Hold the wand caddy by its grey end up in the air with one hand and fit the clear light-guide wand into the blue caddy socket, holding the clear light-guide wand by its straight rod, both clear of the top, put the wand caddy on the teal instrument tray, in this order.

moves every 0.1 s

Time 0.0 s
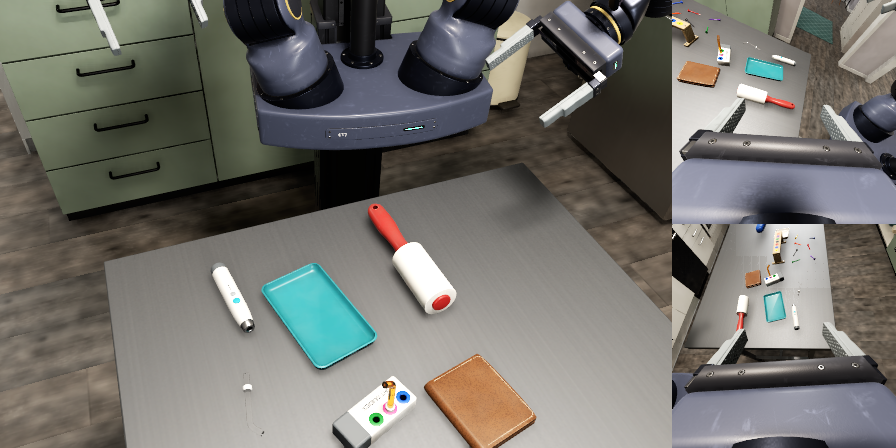C544 R441599438541561433411511456110e449546547 L561615432421552468451478584110e597541516

R500500501 L500500501
Re505497497
Re512493492
Re517491488 L500499500
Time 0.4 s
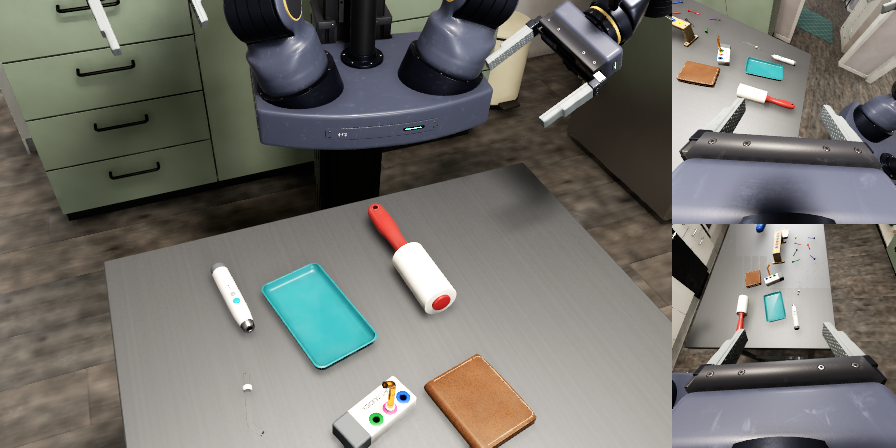C544 R441599438541561433411511456110e452545546 L561615432421552468451478584110e597541516

Re518491487
Re518492486
Re518492486
Re517492485
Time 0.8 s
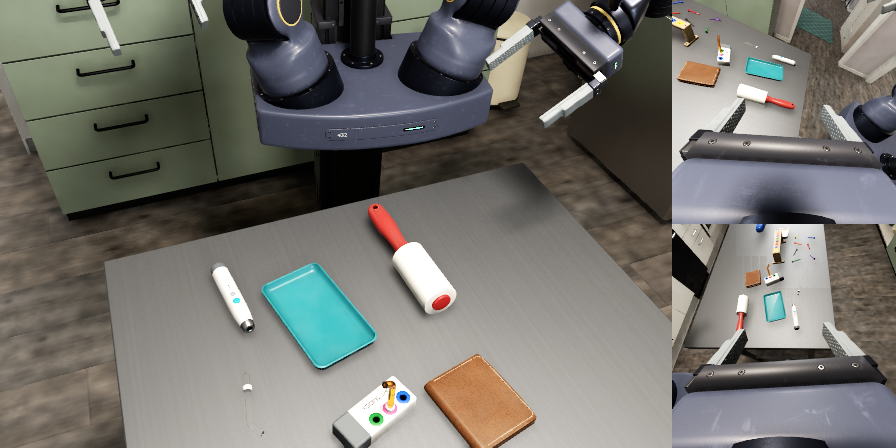C544 R441599438541562433411511456110e459541540 L561615432421552468451478584110e597542516

Re517493485
R500500500500500500460e516494485
R503502497500501500500e512496490
R506504493499503500500
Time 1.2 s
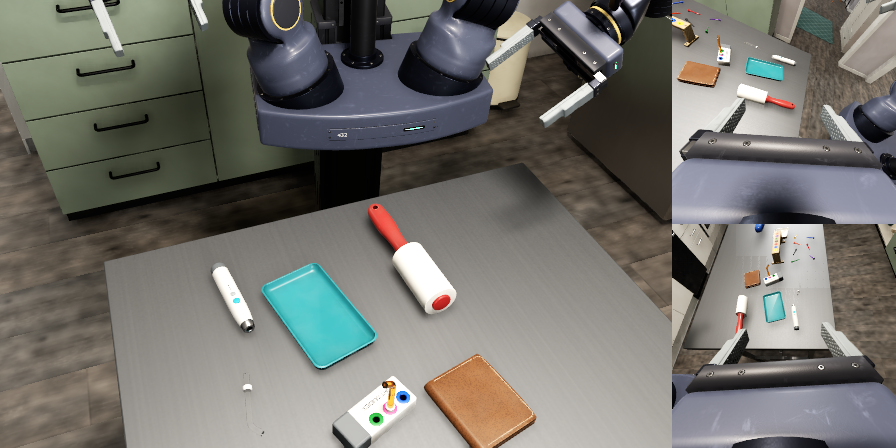C544 R442599437540562432411511457098e465539535 L561615432421552468451478584110e597542516

R513509485499507500500
R520514478498510500500
R526518470498512501500
R529521465497515501500
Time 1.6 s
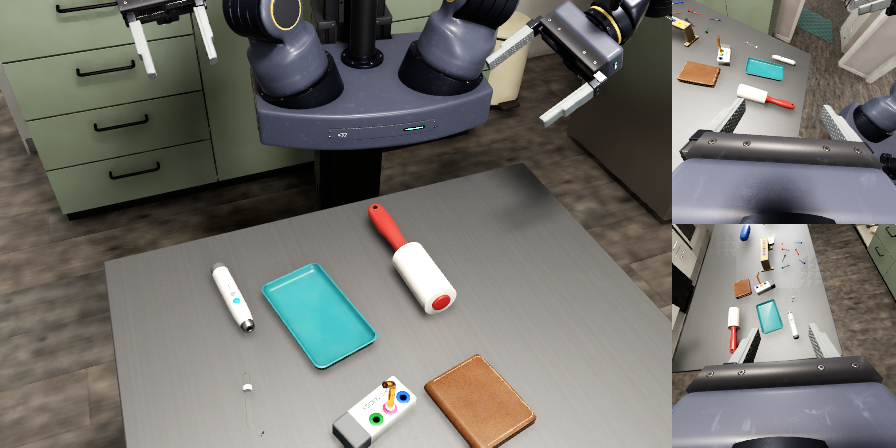C544 R451606427530560426405509470070e465539535 L561615432421552468451478584110e597542516

R532523462497516501500
R532523463497517501500
R532523464497516501500
R530522465497516501500
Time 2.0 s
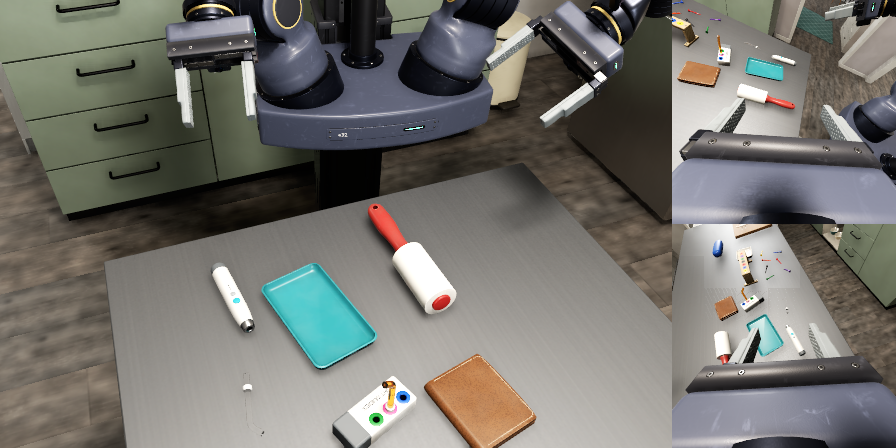C544 R464616411511558419401507492070e454537525 L561615432421552468451478584110e597541516

R530521465497516501500
R531520464497516501500
R532520465496515501500e467525399
R533522464496516501500e490532395
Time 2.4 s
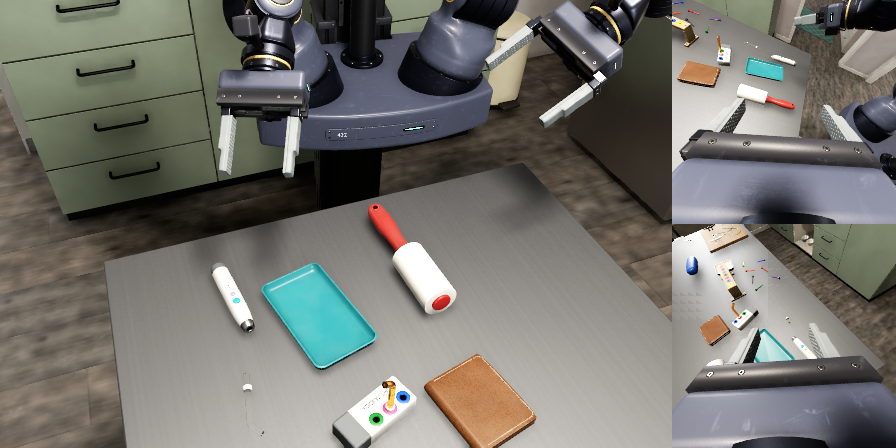C544 R476625396492555417401506514070e434544490 L560615432421552468451478584110e597541516

R533521465497516502500
R533523464497516501500
R532522465497516501500
R531522466497516501500
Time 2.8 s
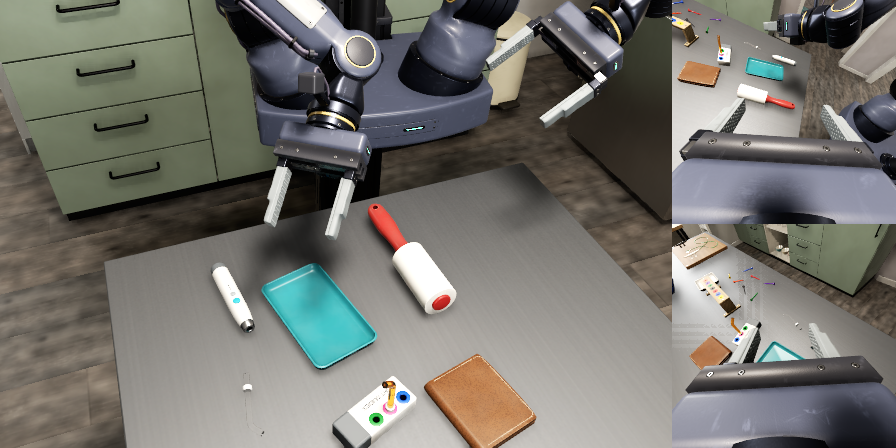C544 R490635381472552419407505536070e444559454 L561615432421552468451478584110e597541516

R531522466497516502500
R531523466497516502500
R531522466497516501500
R532522465496516501500
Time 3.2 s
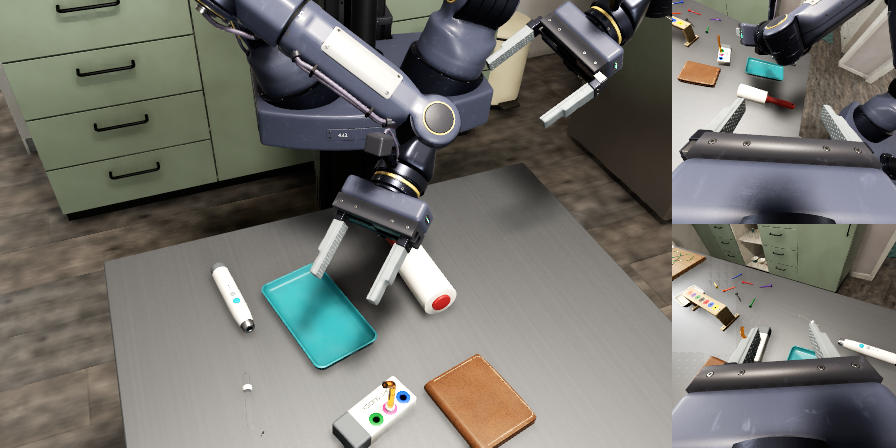C544 R504644366452548427418505557070e465576436 L561615432421552468451478584110e597541516

R531522466496515501500
R530523467497515501500
R524521472497513501500
R518519478498509500500
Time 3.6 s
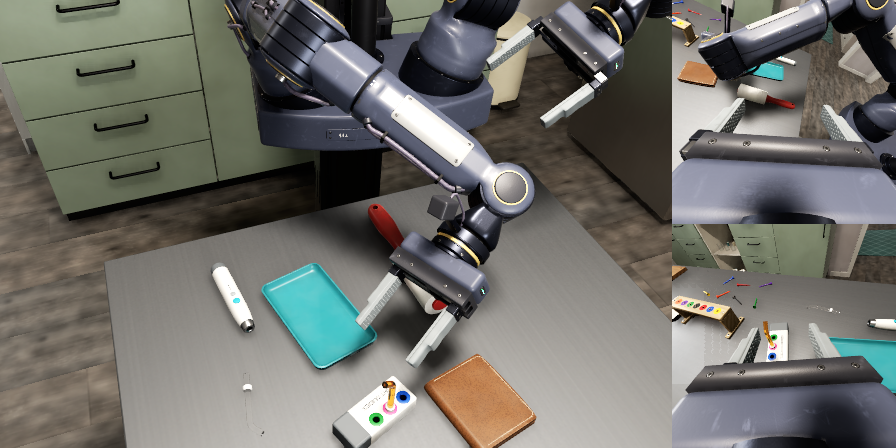C544 R515654354437544437431506572070e489596430 L561615432421552468451478584110e597541516

R512517484498506500500
R504513490
R500509495499501500500
R498505498
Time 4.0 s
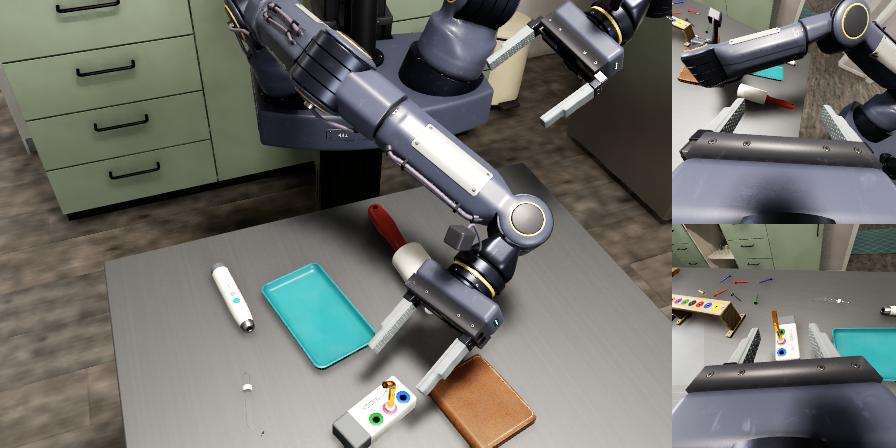C544 R518660350434544439435506576070e498607431 L561615432421552468451478584110e597541516

R499503499
hold
hold
R499499501
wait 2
R498499501
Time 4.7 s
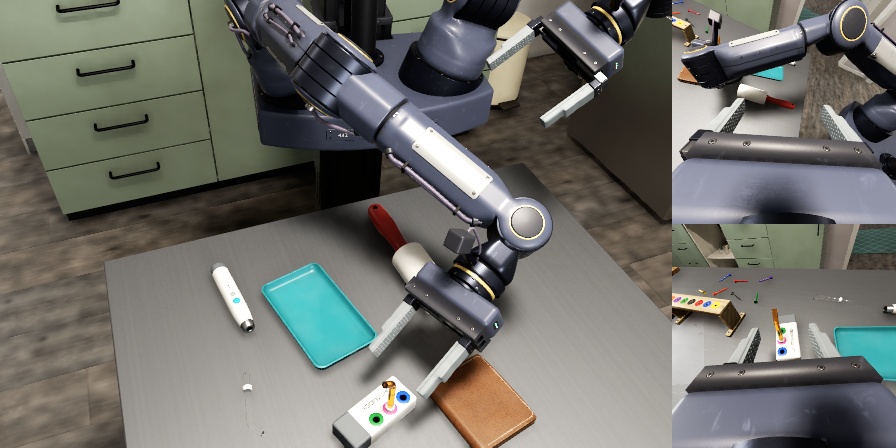C544 R518660350434544439434507575070e499608431 L561615432421552468451478584110e597541516

R498498502
hold
hold
hold
R497503499
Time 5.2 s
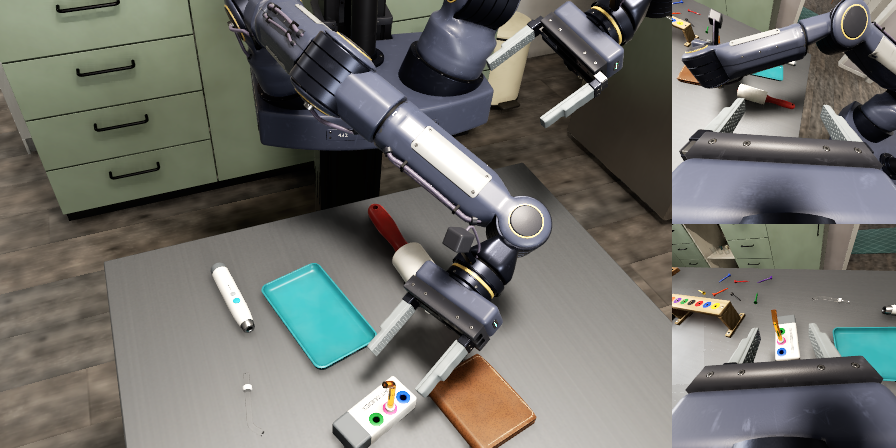C544 R518660350434544439434507575070e498607431 L561615432421552468451478584110e597541516

R494507497501500501500
R490512493502500502500
R488515490503500502500
R485518487503499502500
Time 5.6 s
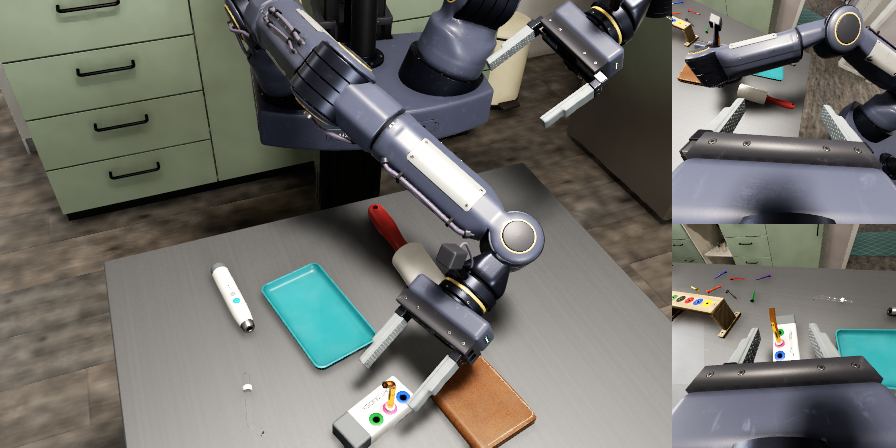C544 R515665347433544440434503575070e498611430 L561615432421552468451478584110e597541516

R483518485502499502500
R482515485
R483511487501500501500
R485508490
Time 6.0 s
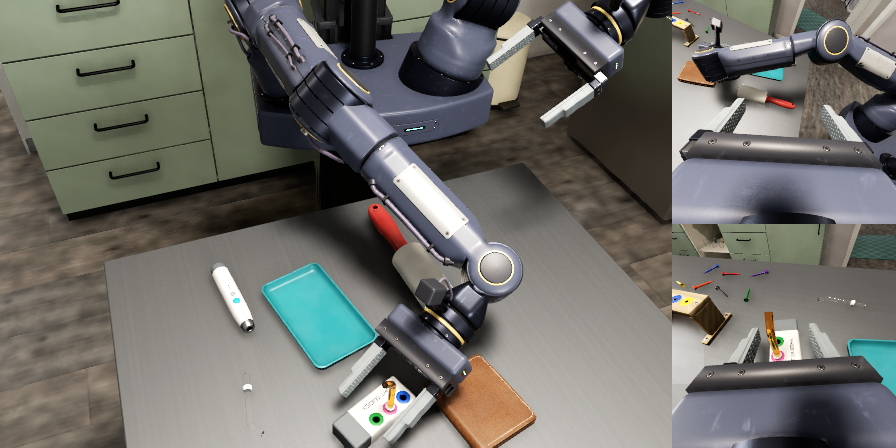C544 R508671341432544441434500575070e497618430 L561615432421552468451478584110e597541516

R490507493
R493503495
hold
R498500500
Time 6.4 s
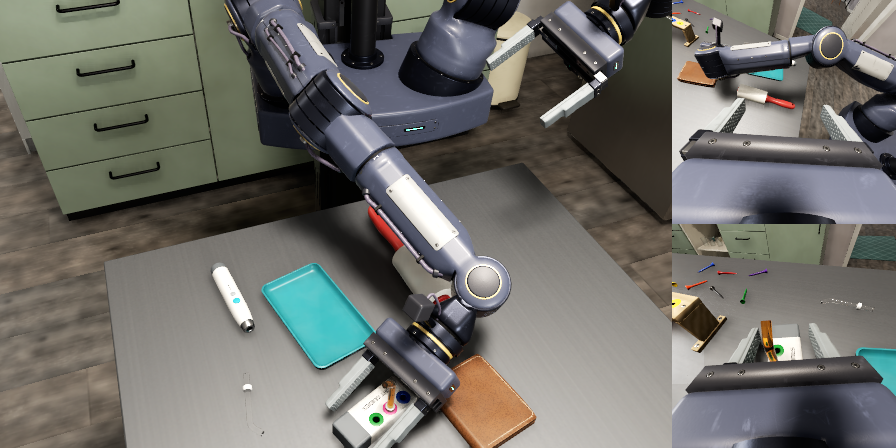C544 R505674338432544441434499575070e497621430 L561615432421552468451478584110e597541516

hold
R499499501500500499460
R499499501500500499460
R498499501500500500460
R499499501500500500460
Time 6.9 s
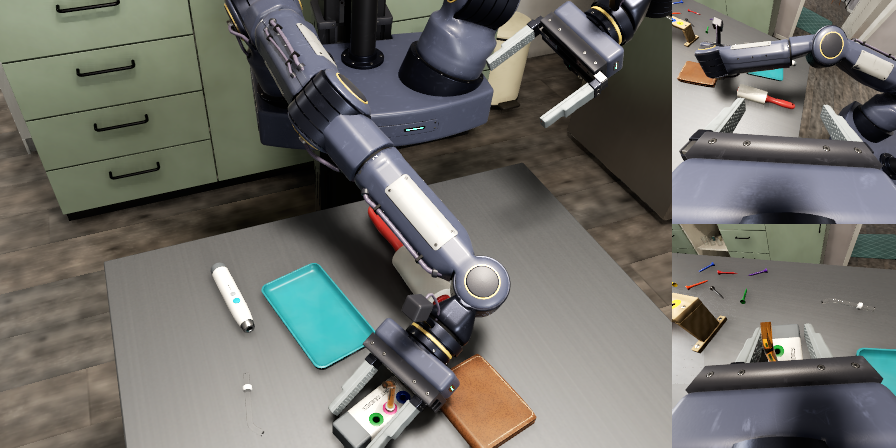C544 R505674338433544441434500575050e497621430 L561615432421552468451478584110e597541516

R499499501500500500460
R499499501499500500490
R499499502499500500490
R499499502500500500490
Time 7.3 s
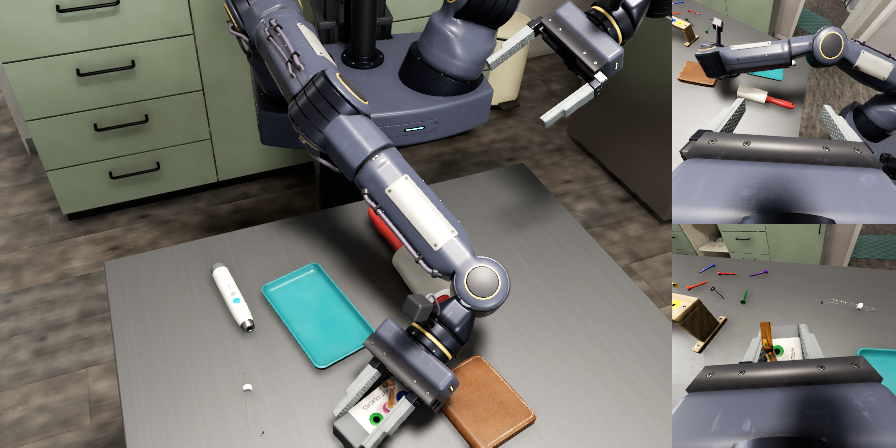C544 R505673338433544440434500575043e497621429 L561615432421552468451478584110e597541516

hold
hold
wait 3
R500495502 L499499500499501500460
R502490503 L499499499498501501460
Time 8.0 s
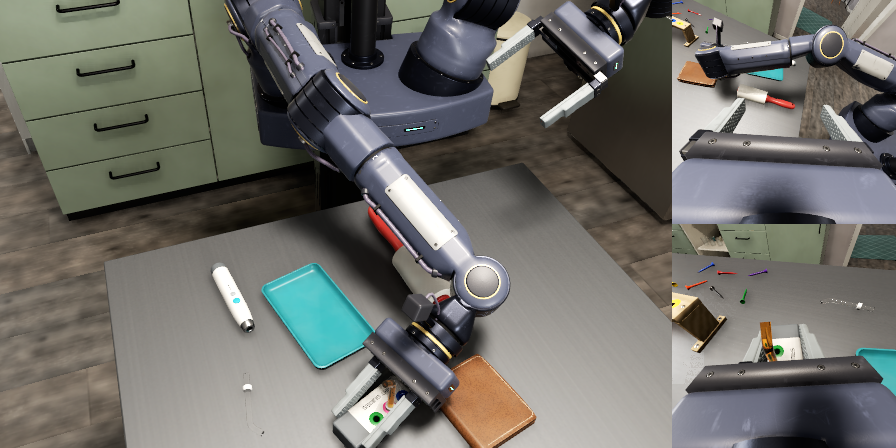C544 R505673338432544441434500575043e497621429 L561615432421552468452478585110e597541516

R504483506500499499500 L499499498497502502460
R507478508501497498500 L499499497495503503500
R508476511502494496500 L499499495494504504500
R510478513503491494500 L499498494493504504460
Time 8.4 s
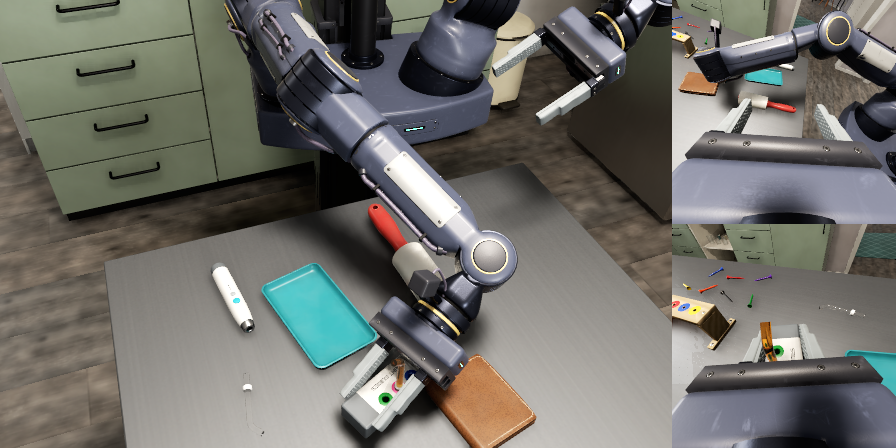C544 R508666341436546438431501572043e492610428 L561615430417547468456481588084e598542512

R511480515503487492500 L499498493493505505460
R511483517504485491500 L499498494493505505500
R511484518505484490500 L499499494493505505500
R512485517505484490500 L499498494493505504500
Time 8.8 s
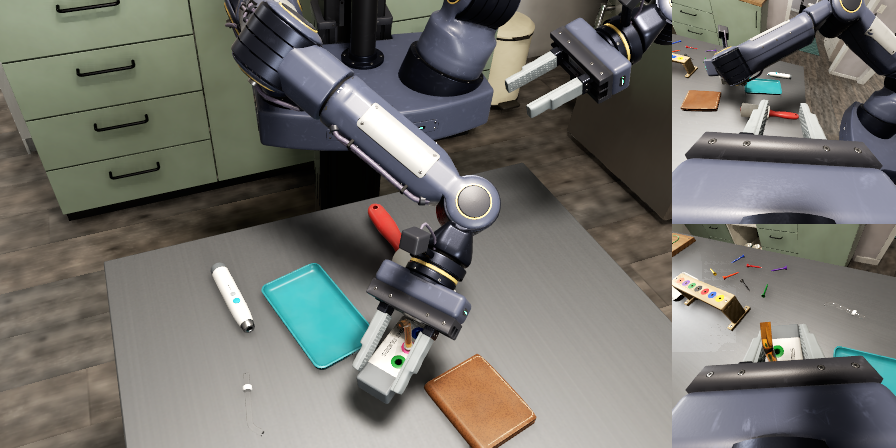C544 R513659347456556430418506557043e479594429 L561614427412538470463488592044e600545506

R513485518505484490500 L499498494493505504500
R513485518505484490500 L499498494493505505500
R512485518505484490500 L500499494493504505500
R512485518505483490500 L500499494493504505500
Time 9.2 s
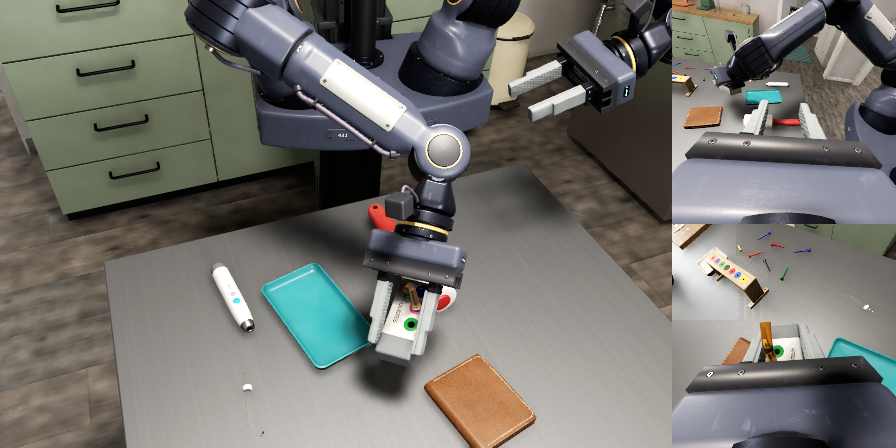C544 R518653354481566427409515538043e465584432 L561614424408529473470495595044e603548500

R513485519505483490500 L499498494492505505500
R513484519505484490500 L500498494492505504500
R513484519505484490500 L500499494493505504500
R512484519505484490500e471496508 L500498495493505505500
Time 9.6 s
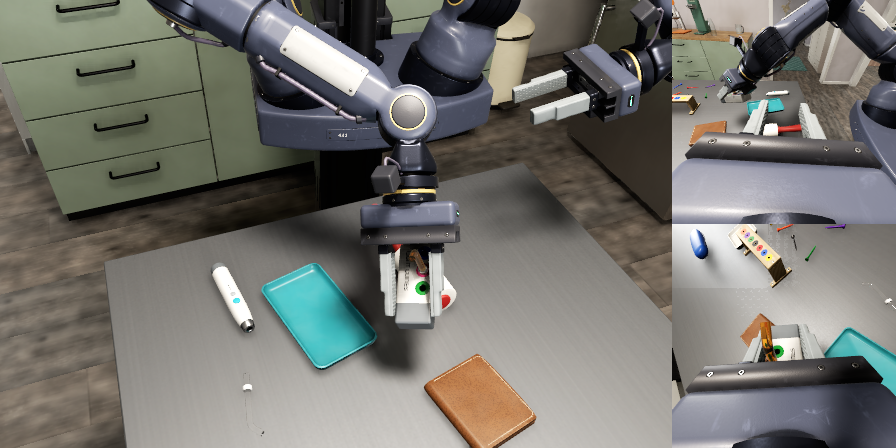C544 R524646362508571430405527517043e453578436 L561614421405521477477503597044e605552494

R512484519505484490500 L499498495493505505500
R512484520504483490500 L499498494493505505500
R513483521504483490500 L500499494493505505500
R513484521505484490500 L501499495493504504500
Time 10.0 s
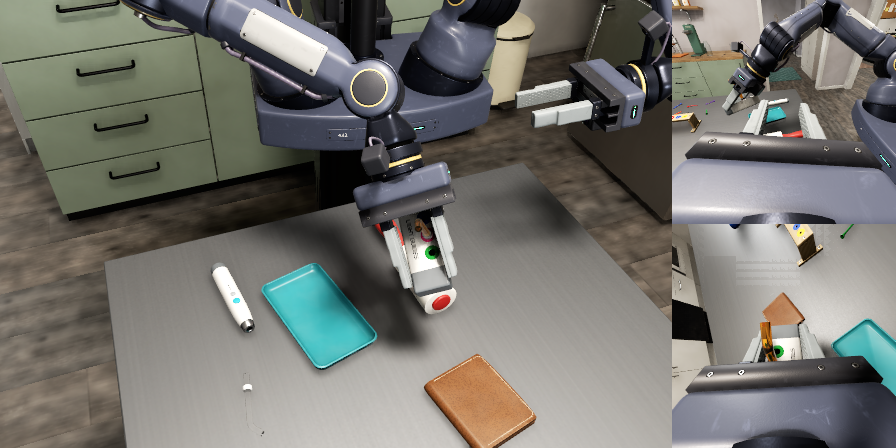C544 R529640370533572440408539497043e442577440 L561613419402512483484512598044e607556488

R513484521505484490500 L500498495493504504500
R512484521505484490500 L500498495493505505500
R512483521505483490500 L500499495493505505500
R512483521505483490500 L500499494493505505500
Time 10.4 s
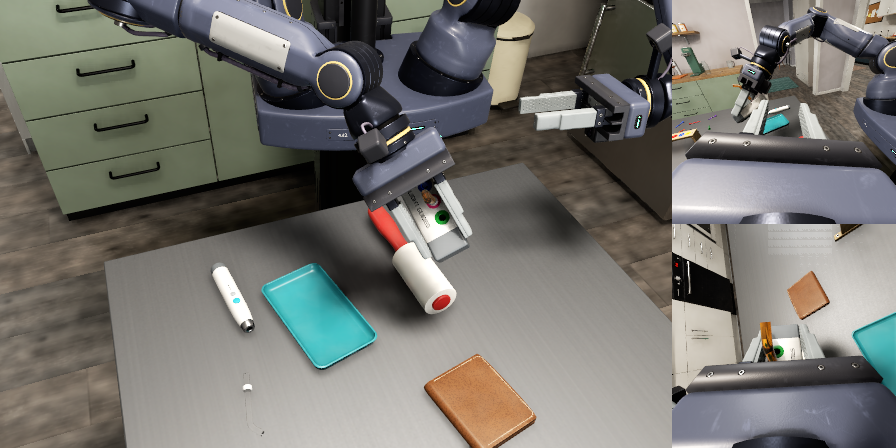C544 R534633379555570455417552480043e433582441 L561613416401504489490521597044e609561483

R511483522505484490500 L500498494493505505500
R511483522505484490500 L501499495493505505500
R511482522504484490500 L501499496493504504500
R511482523504483490500 L500499495493504504500
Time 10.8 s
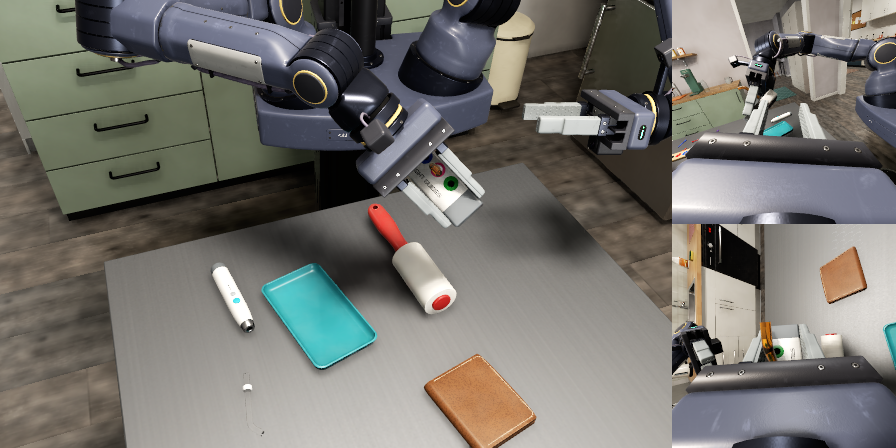C544 R539626387573563474432565466043e427593439 L562613413400496496495530595044e611567478

R510482523505483490500 L500498495493505505500
R510482522505484491500 L501499495493505505500
R511482522505484491500 L501499495493505505500
R511482523505484490500 L501499495493505505500
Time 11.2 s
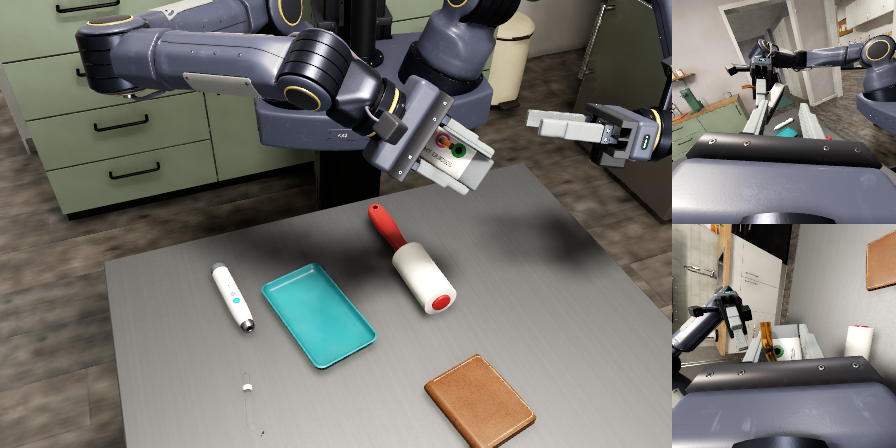C544 R544619396585553497451576457043e427605436 L562612411401490504499539592044e612573473

R510482524505484490500 L500499496493504504500
R509482523504484490500 L498498497494503503500
R507483520504485491500 L496498498496503503500
R506486517503488493500 L494498499497502502500
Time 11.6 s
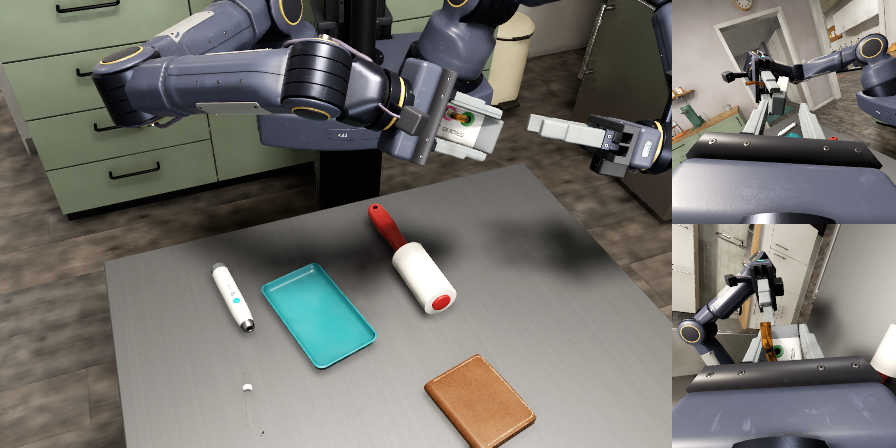C544 R547612405589540520472584453043e432614432 L561612409402485510502547588044e612578469

R504490512502492495500 L492498501498501501500
R503494509502495497500 L490497503
R501496505 L490498503
R500498502500499500500 L492498502
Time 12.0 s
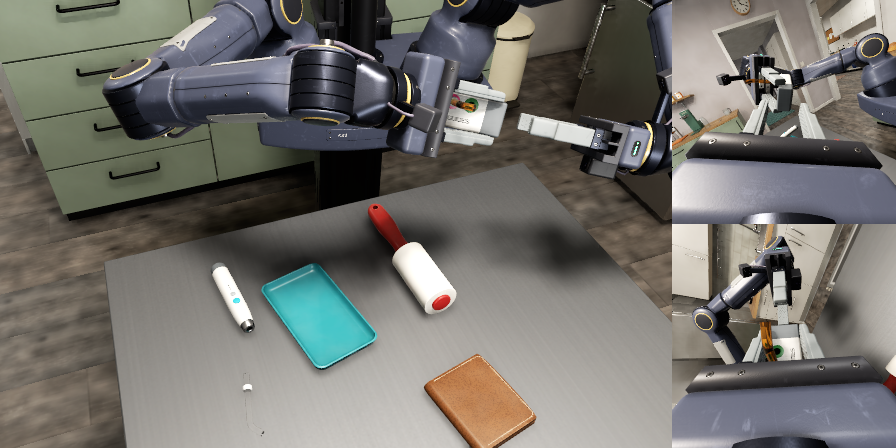C544 R549609408589535528480586453043e434617431 L558611409402484511502548588044e611577468

L494498501
L496498501
hold
hold
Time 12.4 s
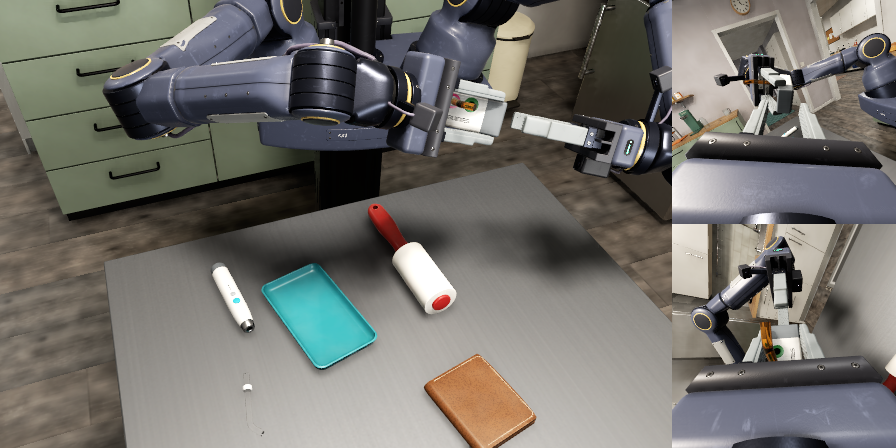C544 R549609408589536528480586453043e434617431 L556611409402484511502548588044e610577468

hold
hold
hold
R501500502 L499499502
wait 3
L497499502
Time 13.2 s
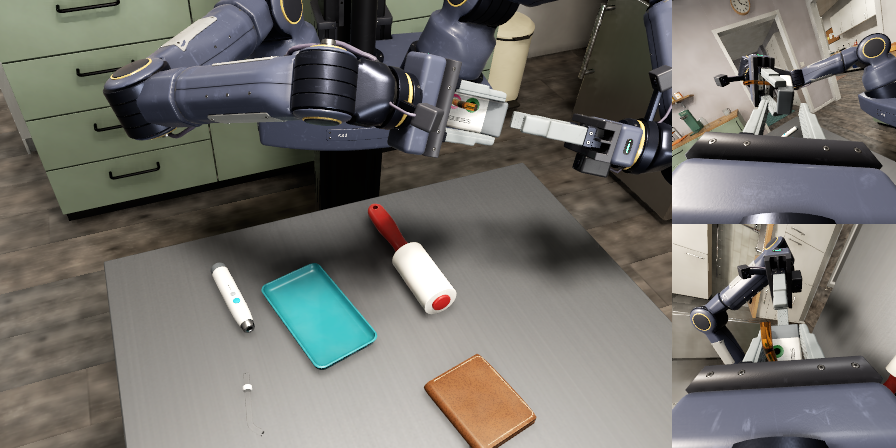C544 R549609408589536528480586453043e435617431 L556611409402484511502548588044e610577468

L493498503
L488497503
L485497503
L482497503
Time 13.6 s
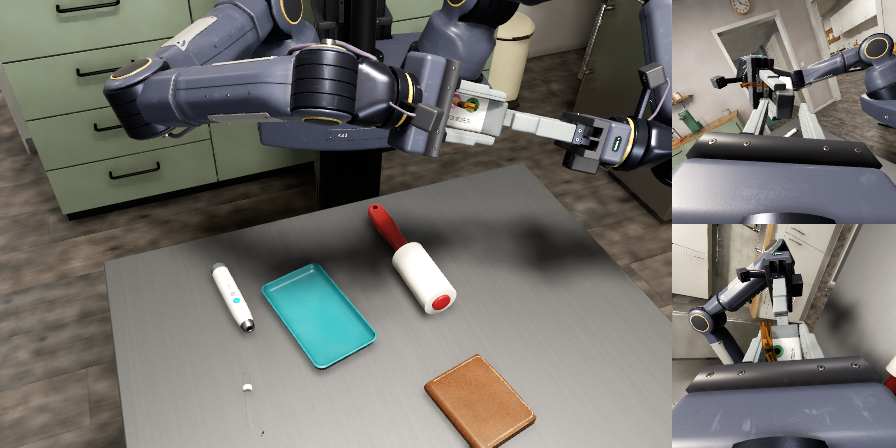C544 R549609408589536528480586453043e435617431 L552610410402484511502548588044e609575469

L481496504
L483497503
L487497503
L491498502
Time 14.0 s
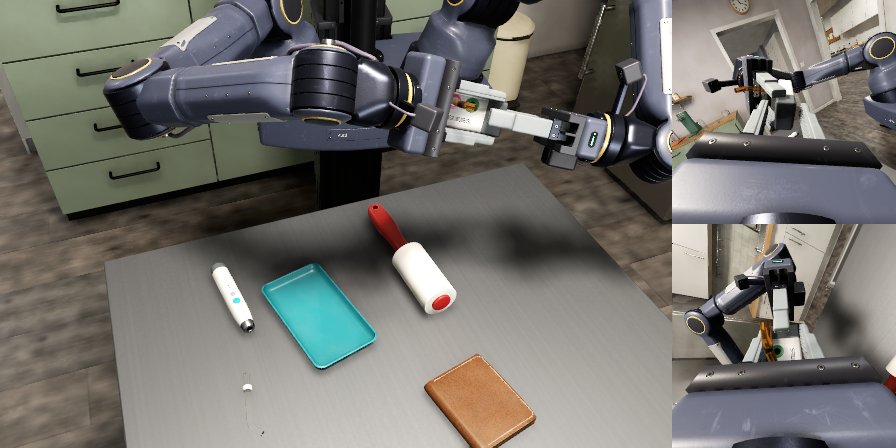C544 R549609408589536528480586453043e435617431 L545609411402484511502548588044e607573469

L495498502
hold
hold
L500499501500500501460
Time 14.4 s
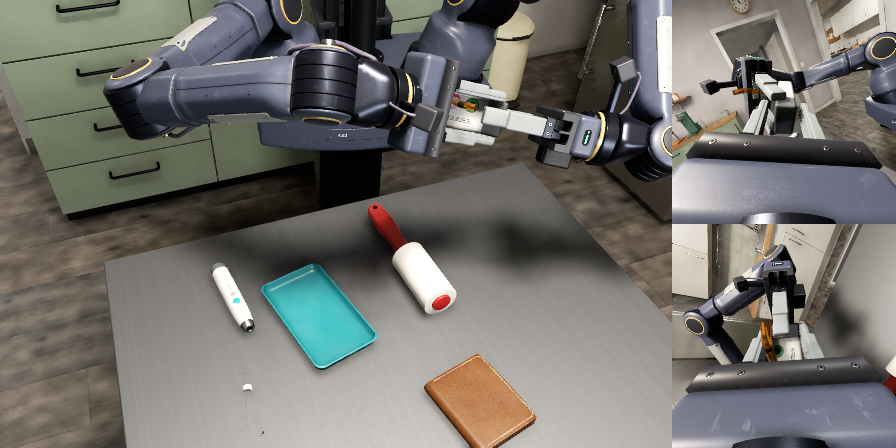C544 R549609408589536528480586453043e435617431 L544609411402484511502548588044e607573469

L500499501500500501460
L500500501500500500460
L500500501500500500466
hold
hold
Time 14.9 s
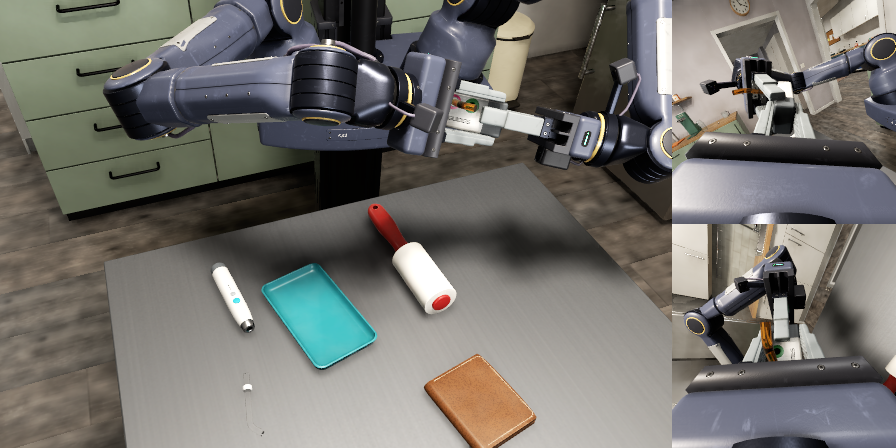C544 R549609408589536528480586453043e435617431 L544609411402483511502548588025e607573468

L500499501
hold
hold
hold
hold
R500499502500500500517
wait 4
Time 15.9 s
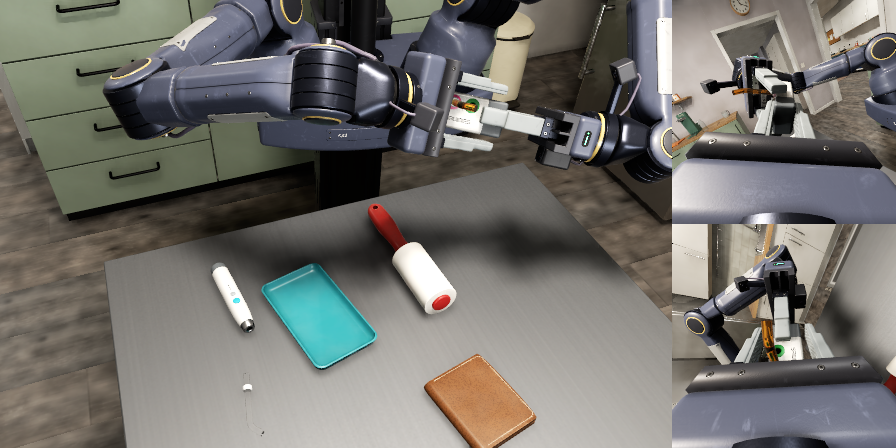C544 R549609409589536528480586453060e435617431 L544609411402484511502548588025e607573468

hold
R497498499
R494496497
R488492492
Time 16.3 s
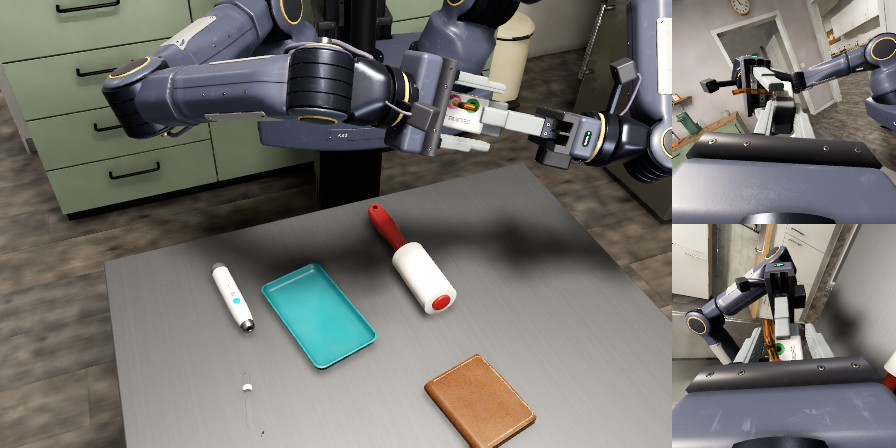C544 R547608407589536528480586453060e434617431 L544609411402484511502548588025e607573468

R482488488
R476486483
R471487480499501501500
R469493478498503503476
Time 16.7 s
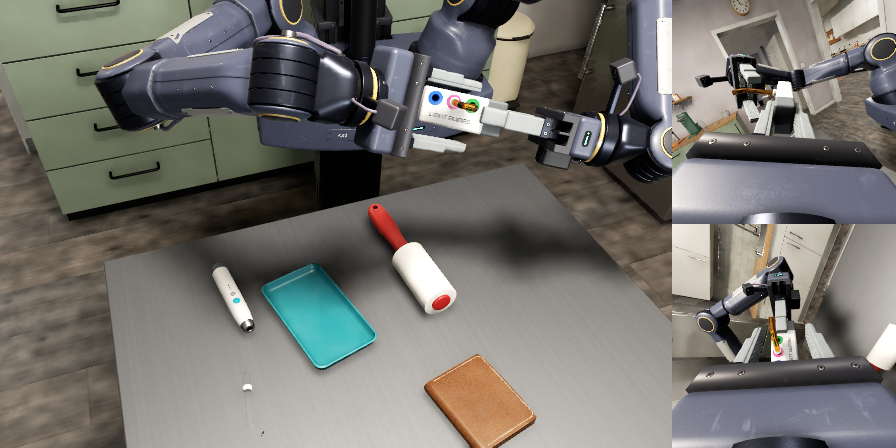C544 R537604400589537527479586453060e432614432 L544609411402484511502548588025e607573468

R469501477497505506500
R471513478495507509500
R471523478494509511500
R472529479493511512500e484496509
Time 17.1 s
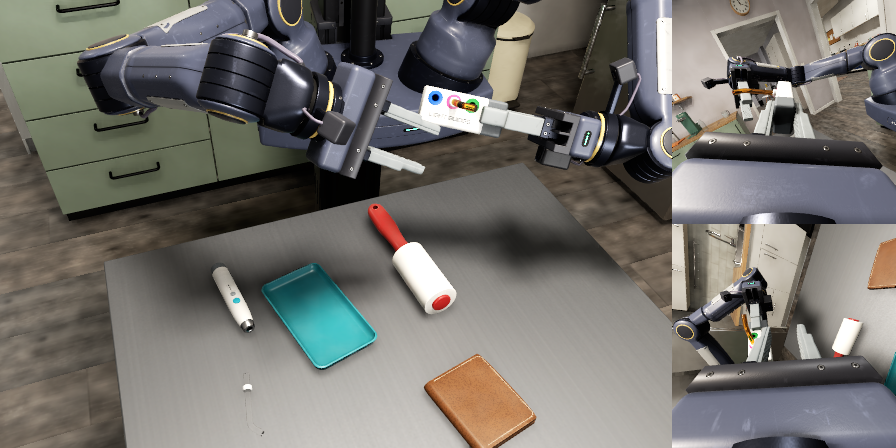C544 R525610390586550514463578450036e426610435 L544609411402484511502548588025e607573468

R472531478492511513500
R472531479492511514500
R471531479492512514500
R470531479492512514500
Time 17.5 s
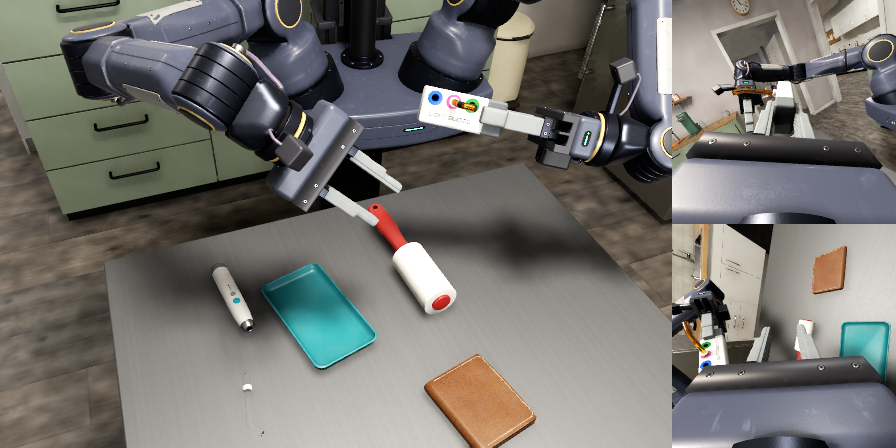C544 R513623381575566494441564450036e420608440 L544609411402484511502548588025e607573468

R470531478492512514500
R470531478492511514500
R470530478492511513500
R471529479492512513500
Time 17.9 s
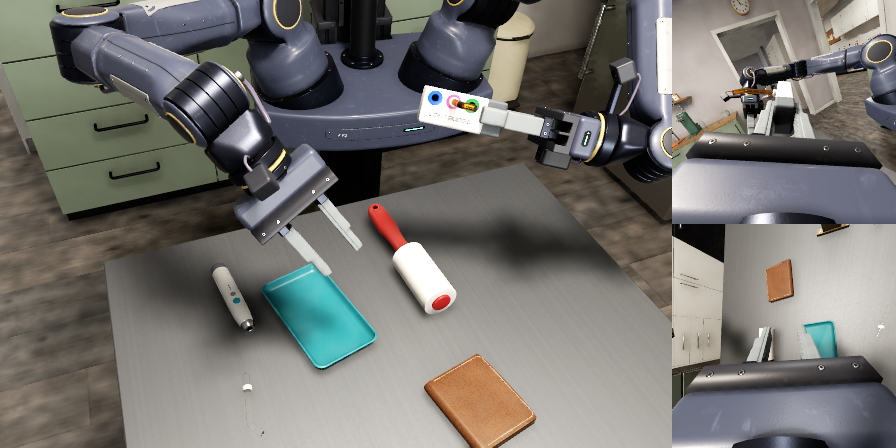C544 R500637371559577476423545455036e415604444 L544609411402484511502548588025e607573468

R470530479492512514500
R470529479492512514500
R469529479492511513500
R469528479492511513500e502497499
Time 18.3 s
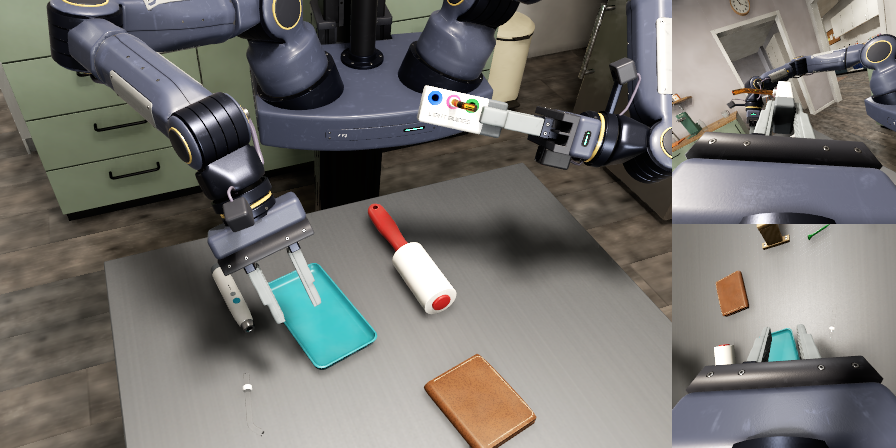C544 R487649362538583458409524465036e414600446 L544609411402484511502548588025e607573468

R469528480493511513500e504499497
R472527481493511513500e506500495
R475525483493510511500e507500494
R480523486494508509500
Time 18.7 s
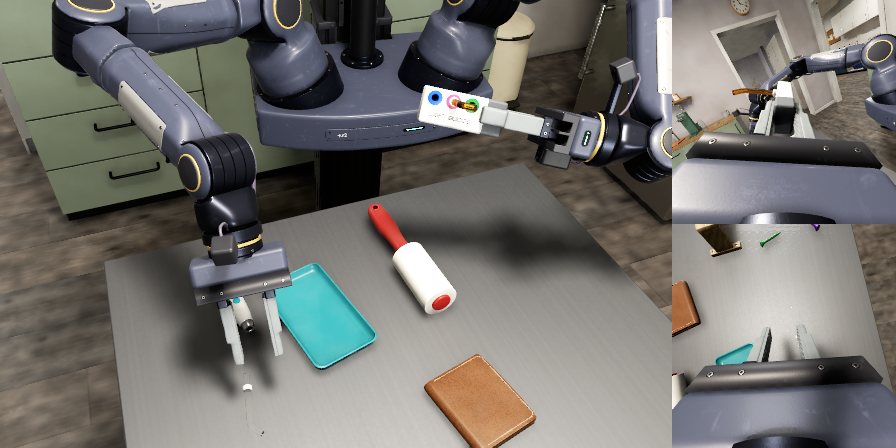C544 R476661353517583446403505478036e416600444 L544609411402484511502548588025e607573468

R486522490496506507500
R493518494498503504500
R497514497
R499510499
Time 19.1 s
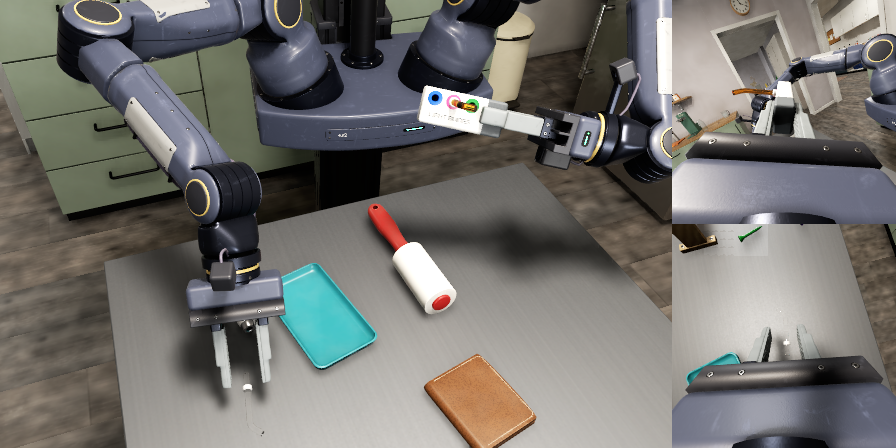C544 R473668351511582444402500482036e417602442 L544609411402484511502548588025e607573468

R500506499
R500503500
hold
hold
hold
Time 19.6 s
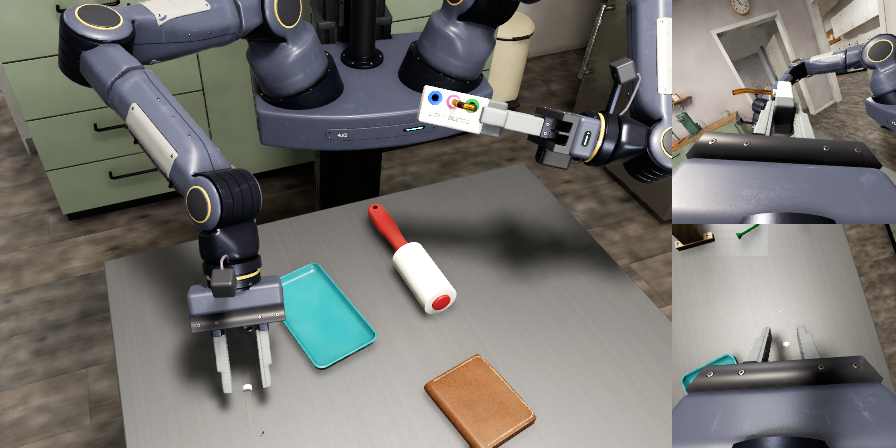C544 R473670350511582444402500482036e418603442 L544609411402484511502548588025e607573468

R500501499500501500500
R501503497
R501507494500501500500
R501509492500501500500
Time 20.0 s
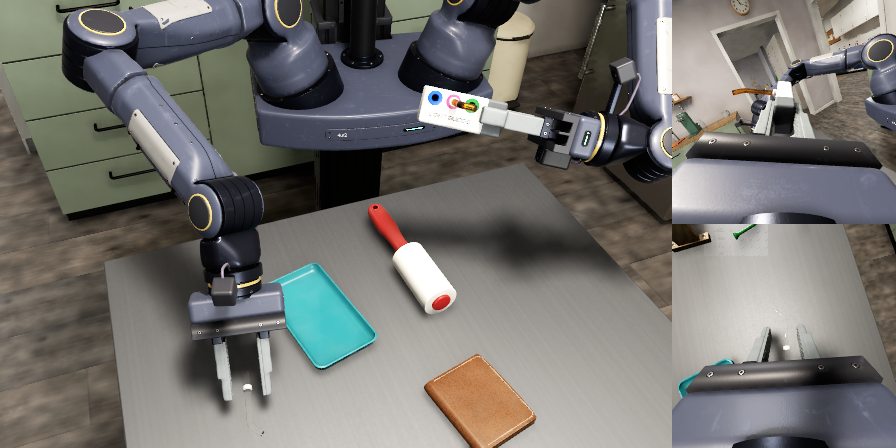C544 R473672348510582444401500483036e419605441 L544609411402484511502548588025e607573468

R501511491
R501510492499501500500
R501509495
R501506497
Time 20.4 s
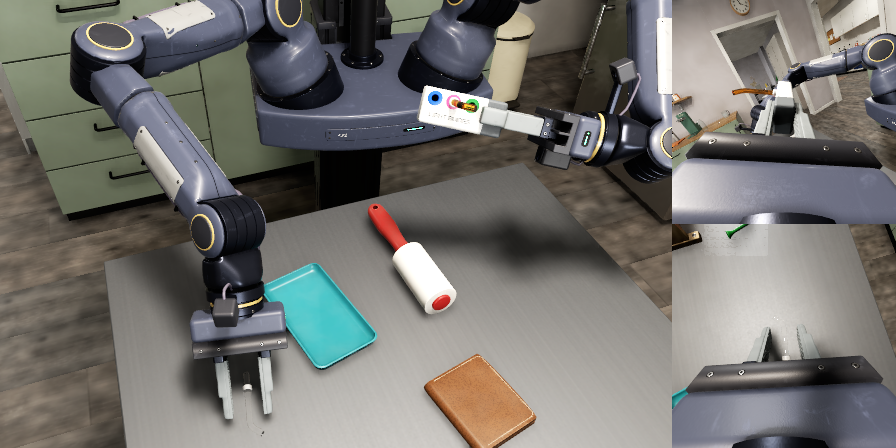C544 R473676345509582443401500484036e421608438 L544609411402484511502548588025e607573468

R501503499
R501501500
R500500501
hold
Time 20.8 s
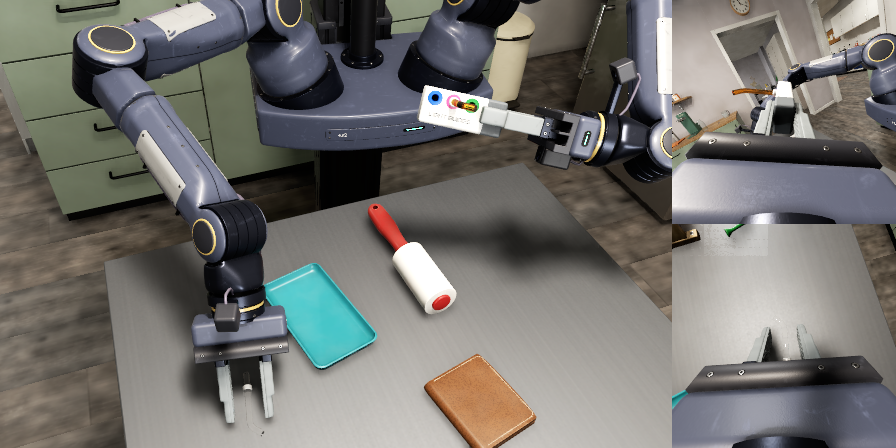C544 R474677344509582443401500484036e422609438 L544609411402484511502548588025e607573468

R500499501500500500464
hold
hold
hold
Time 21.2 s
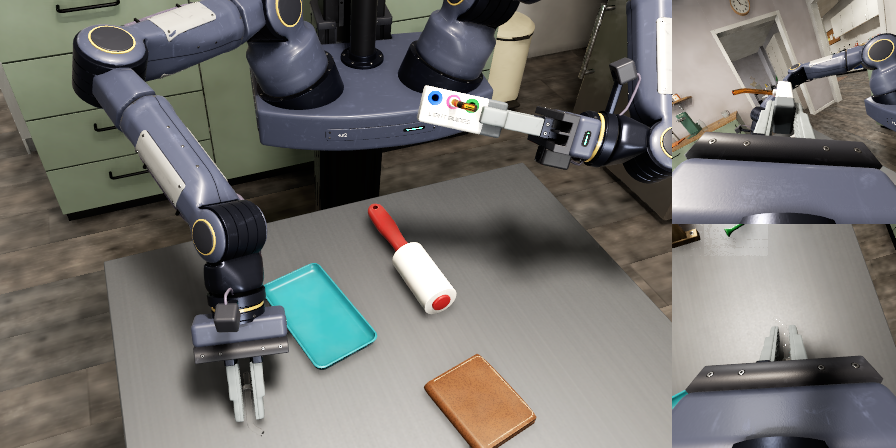C544 R474677344509582443401500484008e422609438 L544609411402484511502548588025e607573468

hold
hold
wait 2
R500494502 L498502500500498499500
R501489502 L495505498500496498500
